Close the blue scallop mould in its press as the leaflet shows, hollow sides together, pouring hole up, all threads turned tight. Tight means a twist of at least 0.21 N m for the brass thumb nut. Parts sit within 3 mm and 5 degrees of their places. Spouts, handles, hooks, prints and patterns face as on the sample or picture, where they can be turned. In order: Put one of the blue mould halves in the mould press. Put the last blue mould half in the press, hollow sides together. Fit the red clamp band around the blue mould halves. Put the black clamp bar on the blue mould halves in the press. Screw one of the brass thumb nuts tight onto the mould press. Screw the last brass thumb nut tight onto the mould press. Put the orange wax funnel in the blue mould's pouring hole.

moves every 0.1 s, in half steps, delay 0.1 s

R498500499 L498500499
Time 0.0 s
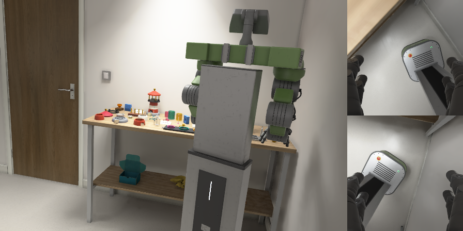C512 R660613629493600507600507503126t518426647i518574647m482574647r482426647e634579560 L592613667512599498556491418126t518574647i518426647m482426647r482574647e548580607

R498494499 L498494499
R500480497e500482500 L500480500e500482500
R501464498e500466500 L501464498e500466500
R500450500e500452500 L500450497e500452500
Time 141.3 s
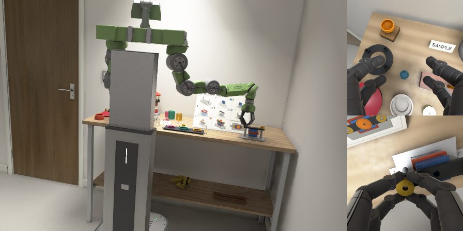C512 R640610711500600500585500447002t519492646i518510645m482507645r482493645e567546688 L405598817496584554600503503064t518540647i518460646m482460646r482540647e411568710

R498496499500612500500
R498496499500612500500
R498498499500610500500
R498496499500610500500i500492497m500492497r500508497
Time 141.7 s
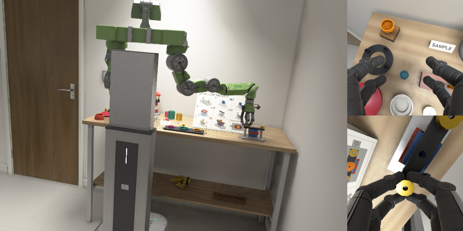C512 R640610711499600500523500403002t519492646i518510645m482508645r482493645e567543688 L405598817496584554600503503064t518540647i518460646m482460646r482540647e411568710

R498498499500604500500
R498498499498572499500t500502498i500496498m500497498r500503498
R497496498498534499500t500495500i500503500m500505500r500494500
R497498498500510500500t500490501i500508501m500511501r500489501
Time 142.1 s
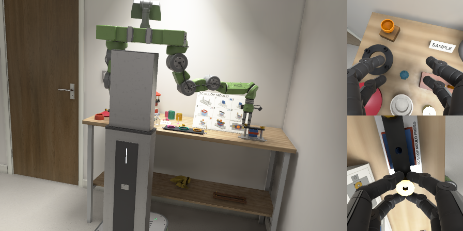C512 R640610711500600500464500407003t519491645i518511645m482508645r482492645e567540688 L405598817496584554600503503064t518540647i518460646m482460646r482540647e411568710

Rt499490501i500509501m500511502r500489502
Ri500507501m500509502r500492502
Rt500498500i500503501m500504501r500497501
R497498498500492500500m500501500e500510500 Le499498502
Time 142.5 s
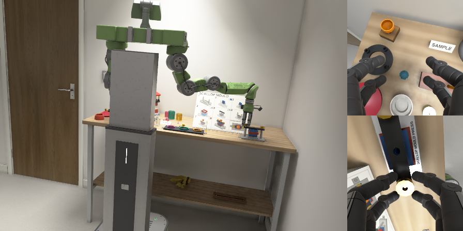C512 R640610711500600500462500408022t518481646i518519646m482519647r482481647e567540688 L406598817496584554600503503064t518540647i518460646m482460646r482540647e411568710

R498498499500456500500
R498498499500414500500m500499500
R498496499501390498500
R497498498501384498500
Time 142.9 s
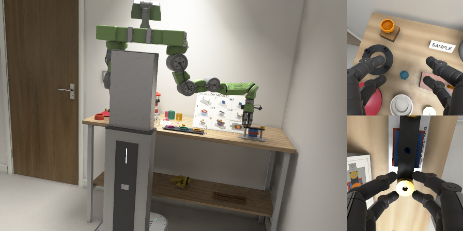C512 R640610711500600500501500400023t519481646i518520647m482519647r482481647e567542688 L405598817496584554600503503064t518540647i518460646m482460646r482540647e411567710

R497498498500382500500
R497496498500382500500
R497496500500384500500
R498498499500384500500
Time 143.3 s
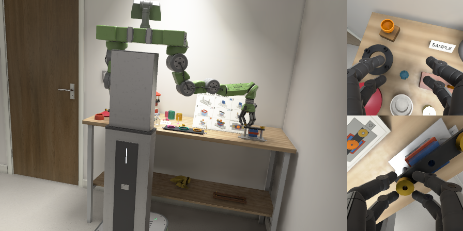C512 R640610711500600500574500433023t519481646i518520647m482519647r482481647e567545688 L405598817496584554600503503064t518540647i518460646m482460646r482540647e411567710

R498498499500384500500
R497498498500384500500
R497498498500384500500
R497498498500384500500
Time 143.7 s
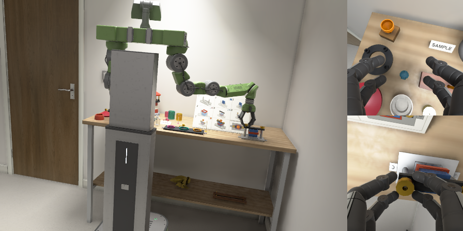C512 R640610711500600500600500508023t519481646i518520647m482519647r482481647e567548688 L405598817496584554600503503064t518540647i518460646m482460646r482540647e411567710

R497498498500384500500
R498498499500384500500
R497498500500384500500
R498496499500384500500
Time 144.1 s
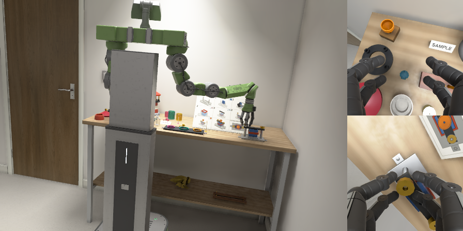C512 R640610711500600500563500578023t519481646i518520647m482519647r482481647e567552688 L405598817496584554600503503064t518540647i518460646m482460646r482540647e411567710

R497496498500384500500
R497498498500384500500
R497498498500384500500
R498498499500384500500
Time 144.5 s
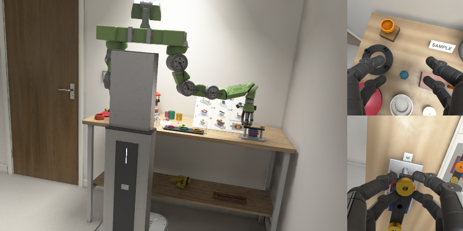C512 R640610711500600500486500599023t519481646i518520647m482519647r482481647e567555688 L405598817496584554600503503064t518540647i518460646m482460646r482540647e411567710

R498496499500384500500
R498498499500384500500
R497498498500382500500
R496498499500382500500t500502500i500496500m500497500r500503500
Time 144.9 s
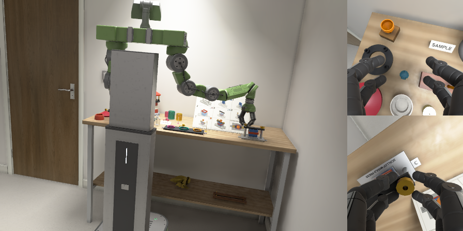C512 R640610711500600500412500548023t519481646i518520647m482519647r482481647e567558688 L405598817496584554600503503064t518540647i518460646m482460646r482540647e411567710

R497496498500384500500t500505500i500494500m500495500r500505500
R498496499500386500500i500494500m500494500r500505500
R498498499500384500500t500505500i500494500m500494500r500505500
R496498499501392498500t500505500i500495500m500495500r500505500
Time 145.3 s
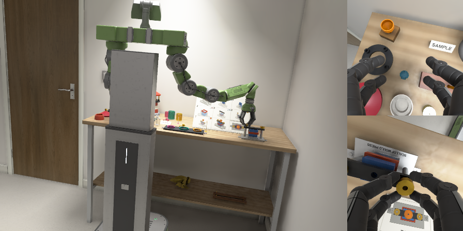C512 R640609711500600500402500479013t519485646i518514647m482514647r482486647e568559688 L405598817496584554600503503064t518540647i518460646m482460646r482540647e411567710

R497498498501430498500r500504500
R497498498500472500500t500506498i500488495m500489496r500510496
Rt500513494i500478489m500480490r500521490
Rt500511495i500481491m500482491r500518491
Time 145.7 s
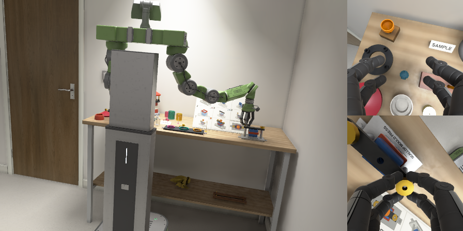C512 R640610711500600500419500441001t519491646i518508646m482507646r482491646e568561688 L405598817496584554600503503064t518540647i518460646m482460646r482540647e411568710

Rt499506497i500488494m500489494r500513494
Rt499504498i500490495m500491496r500510495
R498494499501524498500t499502499i500492497m500493497r500508497
R498496499501564498500i500493497m500494497r500507497
R498496499500598500500
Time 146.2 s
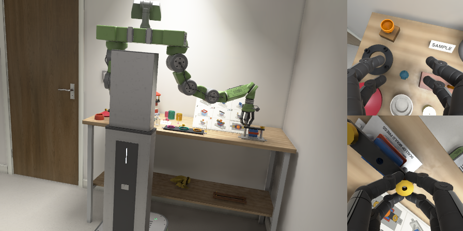C512 R640610711500600500416500445001t519491645i518508646m482507646r482491646e567561688 L405598817496584554600503503064t518540647i518460646m482460646r482540647e411567710

R498496499500610500500i500492496m500492496r500508496
R498496499500612500500t500505498i500490496m500490496r500510496
R498496499500612500500t500506497i500489495m500488495r500511495
R498496499500612500500t500507496i500487494m500487494r500512494
